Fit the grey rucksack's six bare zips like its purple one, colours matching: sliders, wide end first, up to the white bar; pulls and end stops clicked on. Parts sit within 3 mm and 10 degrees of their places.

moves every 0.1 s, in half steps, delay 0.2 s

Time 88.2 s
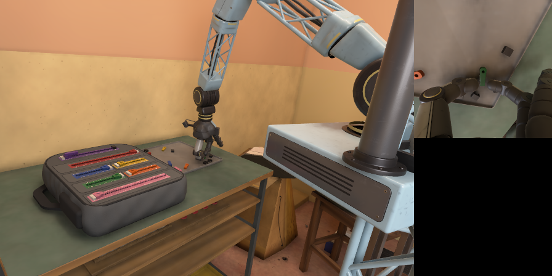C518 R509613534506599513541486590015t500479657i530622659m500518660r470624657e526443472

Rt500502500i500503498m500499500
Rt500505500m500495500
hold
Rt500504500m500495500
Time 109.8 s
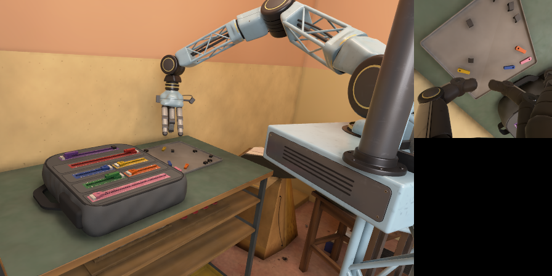C518 R471592542502599485516485402021t500477658i530624657m500521660r470624657e562470511

R502546504
R500520500
hold
hold
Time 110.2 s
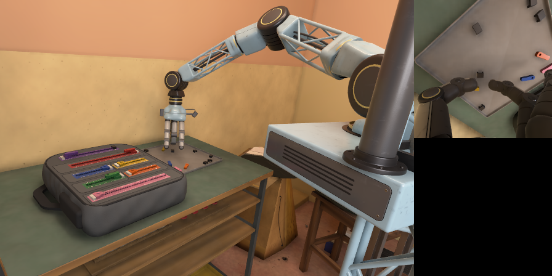C518 R473605545502599486513486402021t500477658i530624657m500521660r470624657e561477513

hold
hold
hold
hold
R498516499
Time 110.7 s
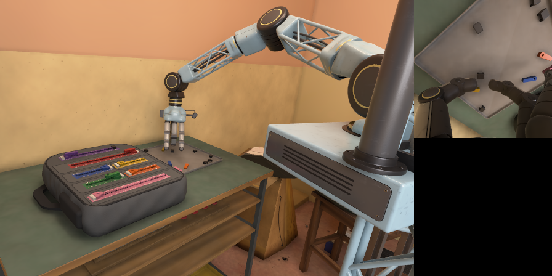C518 R473605545502599487513486402021t500477658i530624657m500521660r470624657e561476513

R500534500500498500500
R500542500
R500532503
R500518500
hold
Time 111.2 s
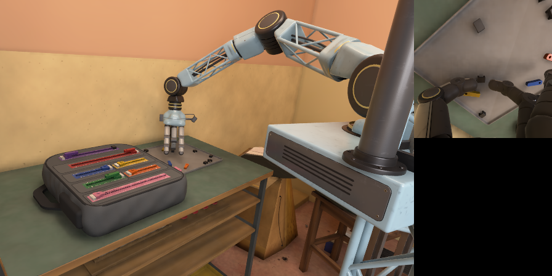C518 R473611545502599486514486402021t500477658i530624657m500521660r470624657e560480513

hold
R500500500t500503500m500498499
Rt500506500m500494499
Rm500495500
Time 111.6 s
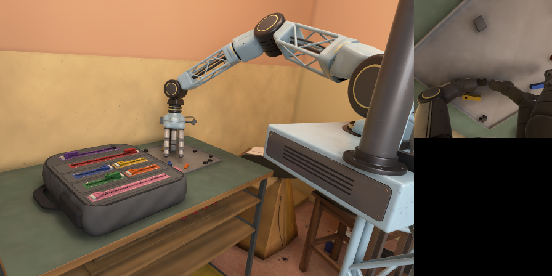C518 R473613545502599487514486402020t500477657i530624657m500521660r470624657e559482513

Rm500495500
Rt500499500m500499500
Rt500506496i500497503m500487493r500497503
Rt500504497i500495504m500491495r500495504
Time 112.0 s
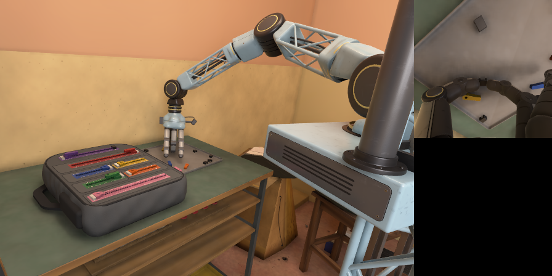C518 R473613545502599487514486402012t500481658i530624657m500517660r470624657e559482513

Rt500503499i500495505m500495498r500494505
Ri500494505r500494505
Rt500504498i500495504m500494498
Ri500498502r500497503
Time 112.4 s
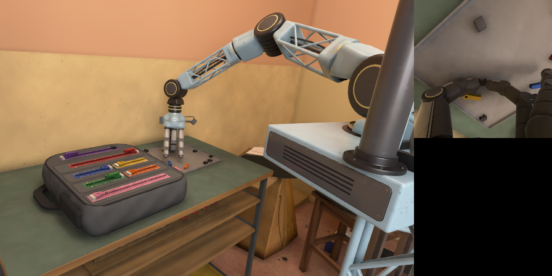C518 R473613545502599487514486402010t500481657i530620661m500515659r470618662e559481513

R500500500i500498501m500493497r500498502
R500490500t500505498m500492497r500498501
R501478498t500506497i500499500m500491496r500501499
R501454498t500507497i500499501m500490495r500500499
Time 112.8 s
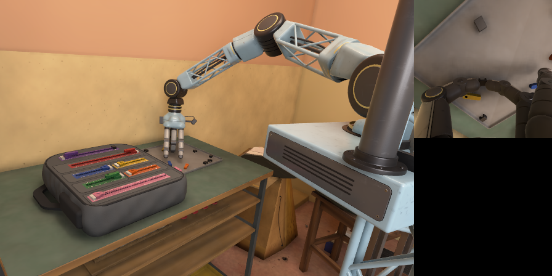C518 R473612545502599487514486402010t500482657i530615665m500515660r470615665e560481513

R501434496500504500500i500498501m500489494r500498501
R499410484500512500500t500508496i500497502m500488494r500497502
R504398465498522499500
R505402441498540499500t500509495i500499501m500486493r500498502e529406472
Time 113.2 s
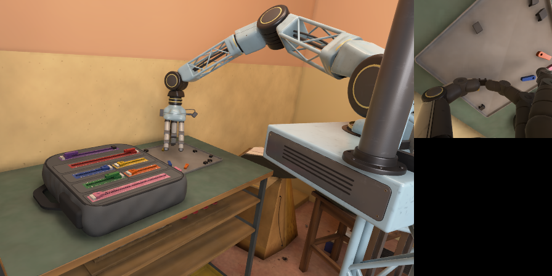C518 R473602545501599487512487402010t500482658i530613666m500515660r470614665e561475512

R504420418500556500500
R505448401499566502500t500510495i500498501m500484492r500498502
R506472392497572500500
R508490390497576500500t500511494i500498501m500483490r500499500
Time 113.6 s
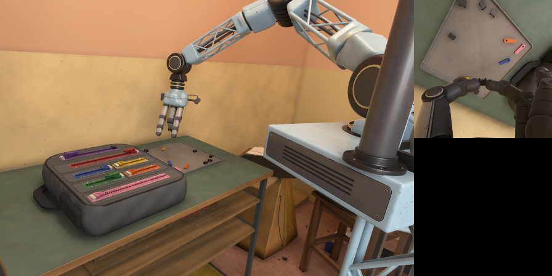C518 R473583529496599488474487404009t500482658i530612667m500515660r470612667e567450504

R506498389497576500500t500512493i500499501m500482489r500501499
R507498388497576500500i500498501r500500499
R507500388497574500500i500498502m500481488r500497502
R505498394500572500500
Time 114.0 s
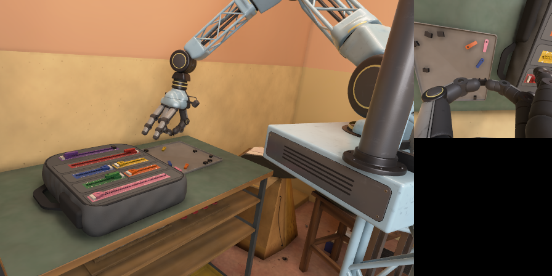C518 R474582506490599491428486432009t500482658i530610668m500515661r470611667e562433490

R504498402500566500500t500513492i500498501m500479487r500497502
R503498410499562502500
R505500416497556500500t500514492i500498501m500478486r500498501
R503498422498550499500
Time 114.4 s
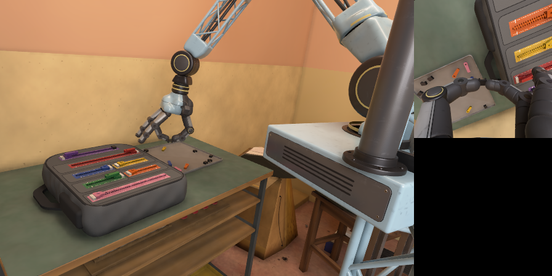C518 R475582485486599497405486474009t500482658i530607670m500515661r470608670e552420470

R501500428500548500500t500515491i500499501m500477485r500498501e462472424
R503500430500548500500e465476423
R504500428500548500500t500516490i500498501m500475484r500498501e467478425
R502498424500550500500e469480424
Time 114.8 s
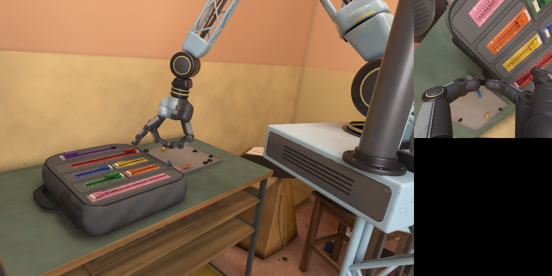C518 R476582470486599502402486510009t500482658i530606671m500515661r470606671e544414454

R502500421500552500500t500517489i500498501m500474482r500498501e471484426
R502500421498552499500e472486424
R502500421498552499500i500498501m500473481r500498501e474488425
R502502424500550500500e477492430
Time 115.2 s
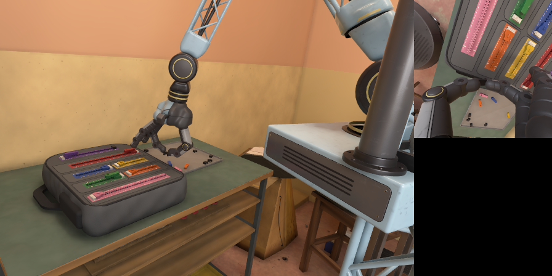C518 R476582456487599506410486540009t500482658i530604671m500515661r470604671e540411442

R503512442500540500500t500518488i500497501m500472480r500498502e472502444
R502524464500526500500
R500522483498512499500t500519487i500498501m500471479r500497501
R500510493500504500500
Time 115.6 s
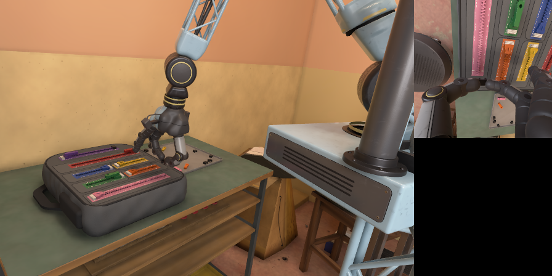C518 R477584442490599510428486568009t500482658i530601673m500515661r470603673e532410426

Rt500520487i500498501m500469478r500498501
hold
Rt500521486i500498501m500468476r500498501
hold
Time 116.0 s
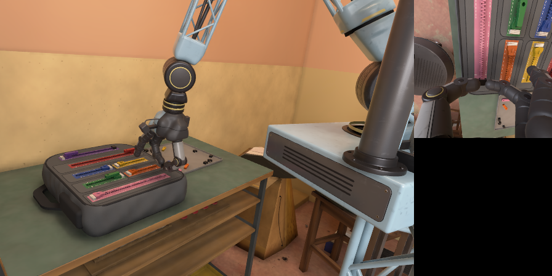C518 R477585441490599510429486569009t500482659i530599674m500515661r470600674e531411425

Rt500521485i500498501m500467475r500498501
hold
Rt500522484i500498501m500466473r500498501
hold
R500502500i500498501r500498501
R500516500
R501532498
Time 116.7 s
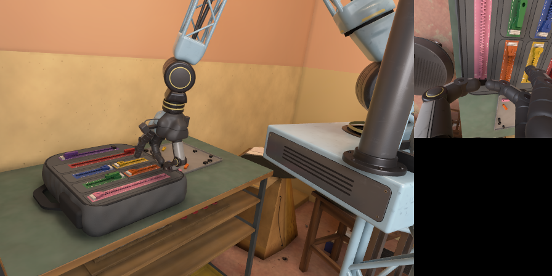C518 R477586441490599510429486569009t500482659i530596675m500515661r470596676e531411425

R501536498
R500530500
R500528500
R500530500
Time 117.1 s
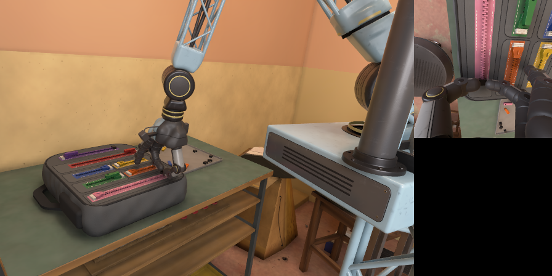C518 R477591441490599510429486569009t500482659i530596675m500515661r470595676e526414424

R499530502
hold
R499526502498500499500
Rt500522488i500499501m500465477r500499500
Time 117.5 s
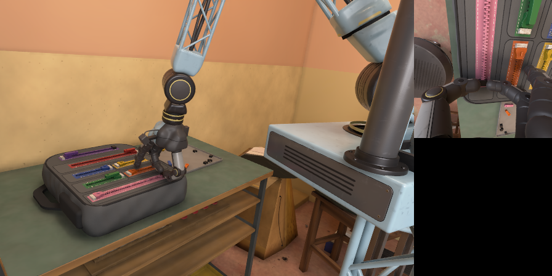C518 R477593441490599510429485569011t500483656i530596675m500517659r470595676e524416423

hold
R499524502
R499518502
R499508502
R499500502
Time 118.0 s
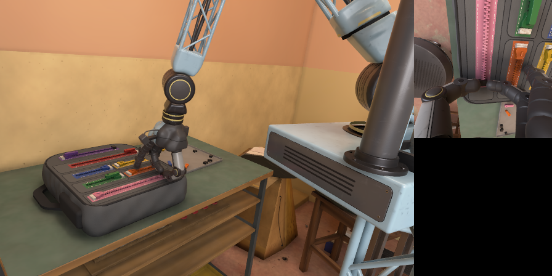C518 R477593441490599510429486569011t500483656i530595676m500517659r470594676e524416424

R499494502
R499494502t500522485m500465474
hold
hold
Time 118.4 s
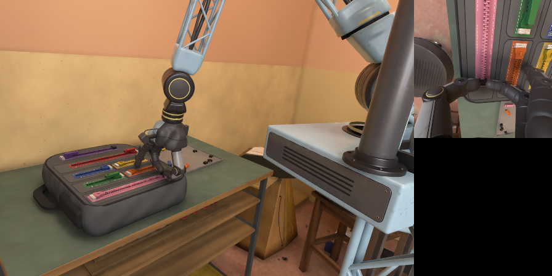C518 R477592441490599510429486569009t500483659i530595676m500515661r470594676e525415424

R500494500
R500492500
R500492500
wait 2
Rt500512492m500481487
Rt500500499m500499500
Rt500499500m500501500
hold
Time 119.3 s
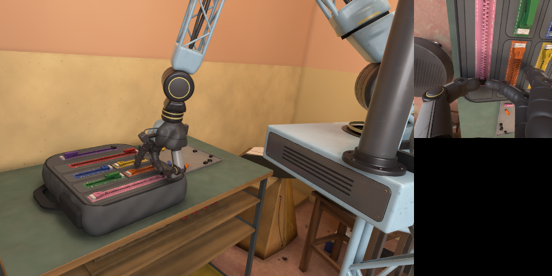C518 R477592441490599510429486569009t500482659i530595676m500514662r470594676e525415424

R502498501t500499500m500502500
Rt500498500m500502500
Rt500495500i500502499m500505500r500502499
Rt500497499i500515492m500504499r500515492
Rt500499499i500517491r500520489
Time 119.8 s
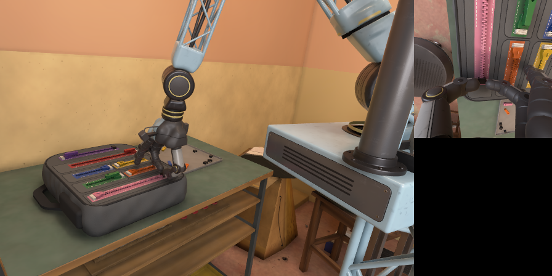C518 R477591441490599510429486569012t500481659i530595676m500516662r470594676e526414424

Ri500519488m500500499r500517490
Ri500515489r500514490
Ri500512490r500511491
Ri500508493r500509493
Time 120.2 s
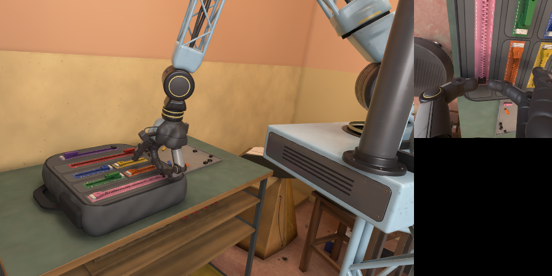C518 R477591441490599510429486569017t500478658i530614666m500519661r470613666e526414424

hold
Rr500503498
R502488501500502500500i500501499
R501470506500504500500
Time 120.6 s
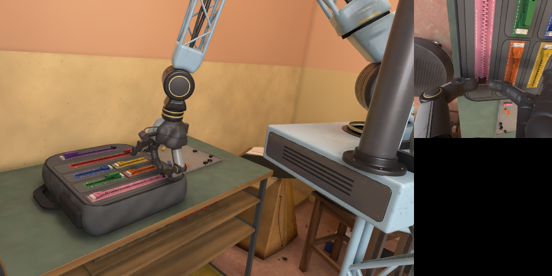C518 R477591441490599510429486569017t500479658i530623657m500519661r470624657e526414424

R500458527500522500500
R497458563498552499500
R493470592496576499500
R491486611496590499500
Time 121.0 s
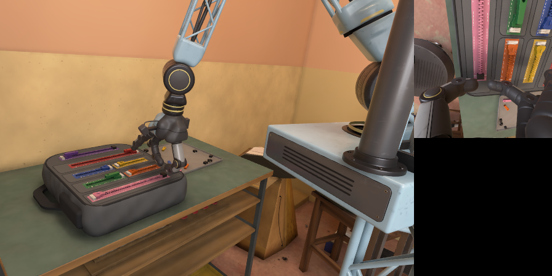C518 R477585445491599511437486577017t500479658i530624657m500519661r470625657e532411426

R494496618496596499500
R492500620496598499500e480528540
R494498621497598500500e480530540
R494500621497598500500
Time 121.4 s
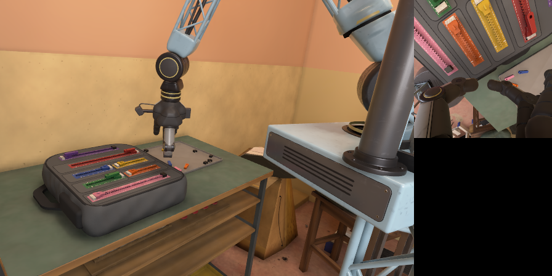C518 R476582464499599511488489599017t500479658i530624657m500519661r470625657e531413432

R494502618499596502500
R494508618498594503500
R494524611498588503500
R495546599500578503500
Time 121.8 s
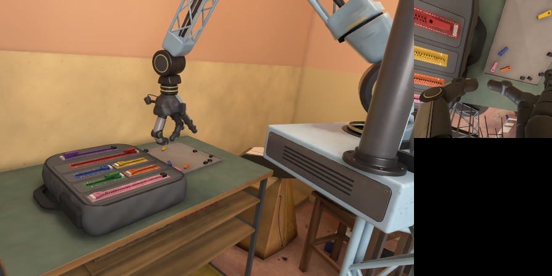C518 R475582489505600507556492582017t500479658i530624657m500519661r470625657e526420440

R496570575500560503500
R497584550500540503500
R500582530502522501500
R500566513
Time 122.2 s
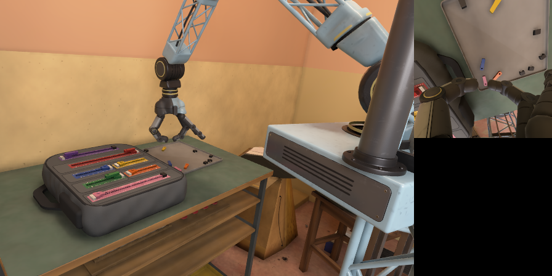C518 R474593510506600501593494536017t500479658i530624657m500519661r470625657e516437452

R500542500
R501518498502500501500
hold
R500498500
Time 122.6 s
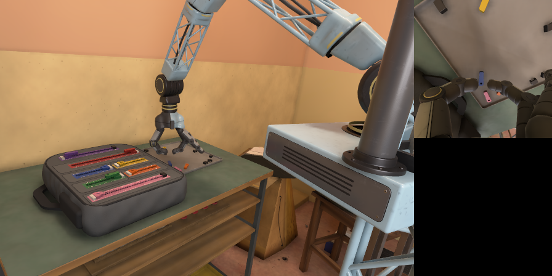C518 R474605513506600502595494530017t500479658i530624657m500519661r470625657e512444455

hold
hold
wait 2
R500518500
R500534500
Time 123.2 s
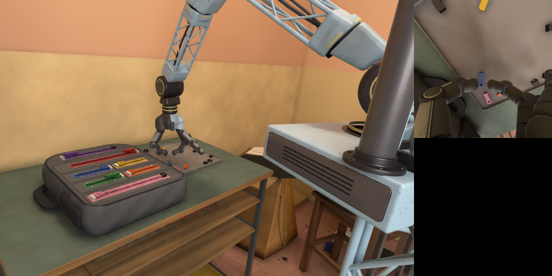C518 R474605513506600502595494530017t500479658i530624657m500519661r470625657e512444455

R500540500
R500532500
R501518498
R500506500
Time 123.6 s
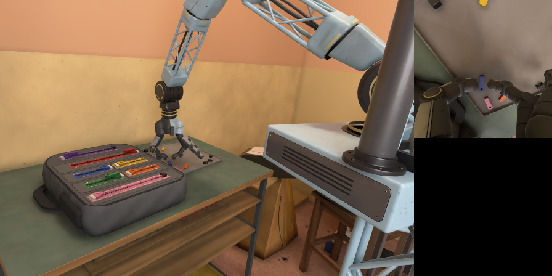C518 R474612513506600502595493530017t500479658i530624657m500519661r470625657e510449457

hold
R502500501t500502500m500498500
Rt500505500m500494500
hold
